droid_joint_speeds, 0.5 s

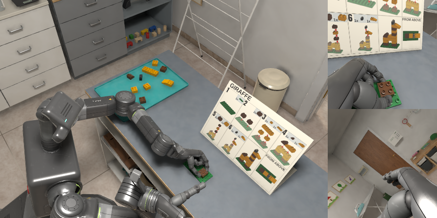R joints 77 19 13 133 -20 -101 77, 450 -447 424, 99 -11 6, -12 -99 10, 96, tips 15 -12 123, 21 106 124, 4 106 125, -13 107 122, -28 104 102. L joints 89 7 -84 87 30 -64 121, 610 -159 27, 21 -66 -72, -95 -30 -1, 14, tips 16 -27 124, 18 -68 125, 6 -45 63, -10 -43 56, -22 -42 51. Torso joints 160. Base. Camera 220 -716 1174, 24 62 -75, 94 -35 0

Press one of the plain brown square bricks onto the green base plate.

[0.00, 0.00, 0.00, -0.01, 0.00, 0.01, 0.00, 0.00, 0.000, 0.000, 0.000, 0.000, 0.000, 0.000, 0.000, 0.000, 0.000, 0.000, 0.000, 0.000, 0.000, 0.000, 0.000, -0.03, -0.01, -0.01, -0.02, -0.03, 0.02, 0.00, 0.99, -0.001, -0.004, -0.002, 0.000, 0.000, 0.000, 0.000, 0.000, -0.002, 0.000, 0.000, 0.000, 0.000, 0.000, 0.000, -0.001, 0.000, 0.000, 0.000]
